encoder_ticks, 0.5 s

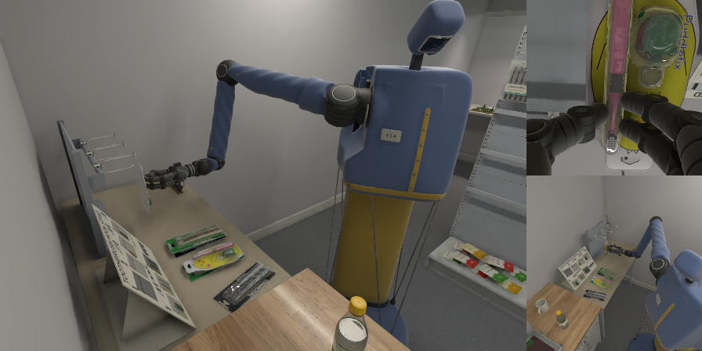R joints 56 112 -131 106 77 -22 -5, 321 -991 1032, 81 -59 2, 59 81 0, 9, tips 0 -16 176, 15 16 178, -15 15 178. Torso joints 749. Base. Camera 1246 -245 1582, -87 -23 -43, -26 96 2
2686,3323,555,3257,2919,1797,1996,9,0,-16,176,15,16,178,-15,15,178,749,0,0,2048

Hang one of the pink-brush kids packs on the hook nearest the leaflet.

2668,3340,606,3249,2866,1812,2021,0,0,2,168,15,2,172,-15,0,172,749,0,0,2048
